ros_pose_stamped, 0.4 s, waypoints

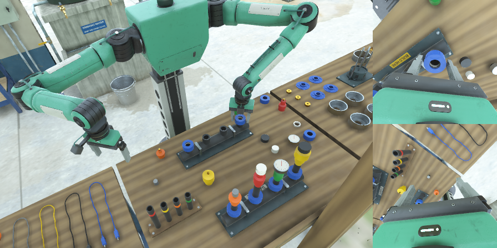R 489 -465 321, 0 0 -100, -71 -70 0, 110. L 431 146 100, 0 -1 -100, 69 72 -1, 63. Base. Camera 1093 -414 983, -64 26 -72, 48 87 -11
right_pose: {position: {x: 0.4894, y: -0.4646, z: 0.3210}, orientation: {x: -0.922, y: 0.386, z: -0.001, w: 0.002}}
right_gripper: {position: 0.1096}
left_pose: {position: {x: 0.4315, y: 0.1463, z: 0.0998}, orientation: {x: -0.374, y: -0.928, z: 0.005, w: 0.001}}
left_gripper: {position: 0.0632}
base: {forward: 0.0000, left: 0.0000, turn_left: 0.000}

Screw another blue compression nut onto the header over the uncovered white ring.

right_pose: {position: {x: 0.4894, y: -0.4646, z: 0.3208}, orientation: {x: -0.922, y: 0.386, z: -0.001, w: 0.001}}
left_pose: {position: {x: 0.4318, y: 0.1460, z: 0.0996}, orientation: {x: 0.083, y: -0.997, z: 0.003, w: 0.004}}
base: {forward: 0.0000, left: -0.0001, turn_left: 0.000}
